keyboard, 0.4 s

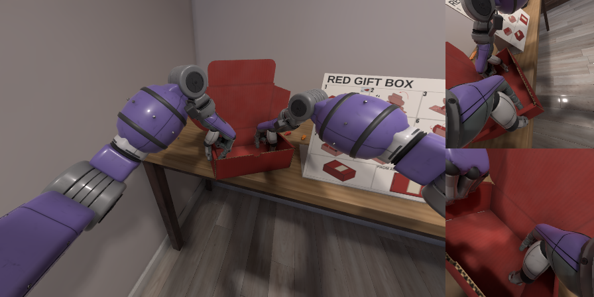R 145 332 479, -1 100 1, -47 -1 88, 33, tips 15 14 125, 15 80 126, 6 43 74, -10 40 66. L -18 296 389, -21 98 -5, -94 -22 -28, 9, tips 15 -27 124, 16 -57 125, 7 -45 62, -10 -43 56. Base. Head 6 34. Camera 350, 0 56 83, 100 0 0

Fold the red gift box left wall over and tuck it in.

R> index 0 0 -1 L> d1 f1 k1 j3 x9 thumb 1 1 0 index -1 -4 1
